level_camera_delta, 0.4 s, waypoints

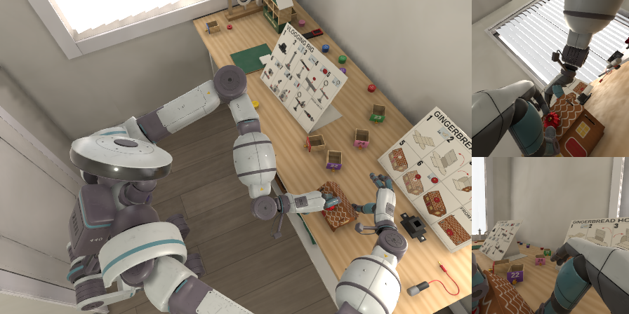R 384 1070 481, -22 73 65, 58 -44 68, 112, tips 22 -7 153, 30 125 155, 6 125 154. L 246 1059 438, 69 66 29, -70 71 5, 17, tips 24 -32 133, 25 -84 135, 8 -55 79. Base. Camera 1915, -7 85 52, 100 9 0

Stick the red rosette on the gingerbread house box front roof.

R499501499500501501500t505500501i500500500m500499500 L503506502500500501485t501491498i501511497m500500500 B500500500
